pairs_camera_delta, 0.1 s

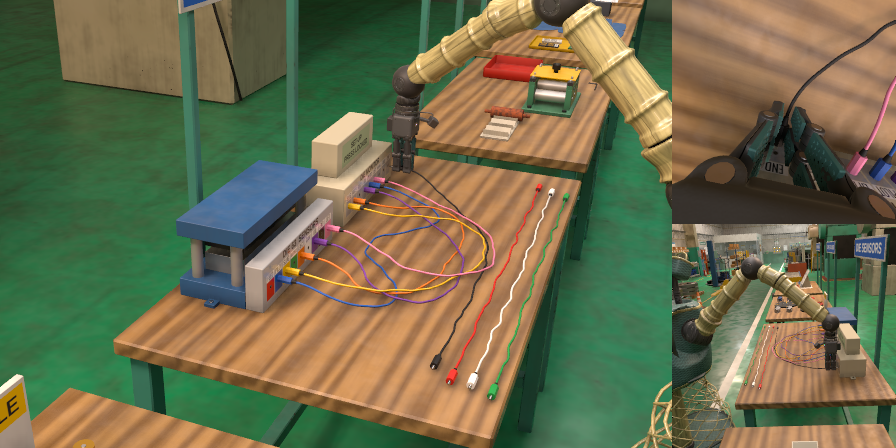R 184 -162 2281, -3 91 42, -37 38 -85, 13. Base. Camera 1715, 2 -91 -42

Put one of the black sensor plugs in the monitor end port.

position x=-8 y=-2 z=+2 rotation rx=+0.1 ry=-0.1 rz=+0.1 grip=-13 | base forward=+0 left=+0 turn_left=+0.0
